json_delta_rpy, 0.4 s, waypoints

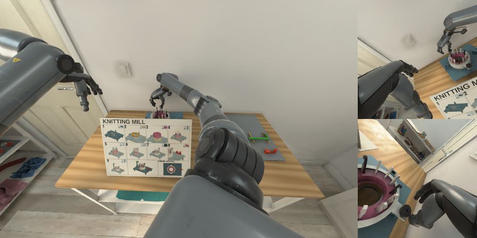R 606 -605 918, 7 -12 -99, 87 49 0, 41, tips 17 18 123, 26 76 125, 6 76 125, -13 40 67. L 604 -232 1165, 0 1 -100, -65 76 0, 96, tips 17 13 122, 29 -106 123, 6 -107 125, -18 -107 121. Base. Head -58 42. Camera 95 -71 1425, 39 -63 -67, -85 -53 0

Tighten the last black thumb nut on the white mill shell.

{"right": {"position": {"x": -33.0, "y": 10.3, "z": -0.4}, "rotation": {"roll": 0.1, "pitch": -0.2, "yaw": 4.5}, "grip": 0.32, "thumb": {"thumb_x": 0.6, "thumb_y": 12.1, "thumb_z": -2.0}, "index": {"index_x": -0.5, "index_y": -6.7, "index_z": -1.0}, "middle": {"middle_x": 0.0, "middle_y": -5.7, "middle_z": -1.5}, "ring": {"ring_x": -0.1, "ring_y": 0.2, "ring_z": -0.3}}, "left": {"position": {"x": -0.6, "y": -0.3, "z": 0.3}}, "base": {"forward": 0.1, "left": 0.0, "turn_left": 0.0}}
